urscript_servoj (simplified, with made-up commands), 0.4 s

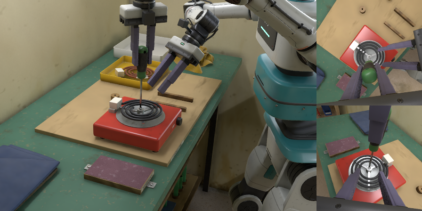R joints 75 30 -79 127 -138 79 64, 468 12 165, 60 37 -71, 53 -85 0, 50. L joints 127 7 -122 69 134 -81 162, 518 42 261, 1 -3 -100, -92 -40 0, 33. Torso joints 382. Base. Camera 510 1202 714, -4 -89 -46, -100 2 4
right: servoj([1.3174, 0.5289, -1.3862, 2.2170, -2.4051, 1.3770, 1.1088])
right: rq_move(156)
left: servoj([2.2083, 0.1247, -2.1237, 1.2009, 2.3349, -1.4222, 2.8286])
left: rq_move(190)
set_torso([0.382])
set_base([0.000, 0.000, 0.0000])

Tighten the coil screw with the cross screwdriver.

right: servoj([1.3183, 0.5276, -1.3858, 2.2158, -2.4039, 1.3775, 1.1084])
left: servoj([2.1174, 0.1465, -1.9968, 1.1621, 2.2217, -1.5104, 2.0635])
left: rq_move(255)
set_base([0.000, 0.000, 0.0001])
